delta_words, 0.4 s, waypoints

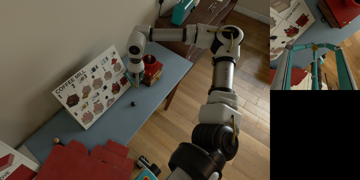R 25 769 512, 3 100 -3, 94 -3 -34, 19, tips 0 -17 198, 12 8 199, -14 8 199. Base. Camera 919, 2 85 53, 100 -3 0

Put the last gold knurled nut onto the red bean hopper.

R right 88 up 29 away 100 tipaway 1 ccw 4 close 15t500519493i476483488m523485489 B500500500
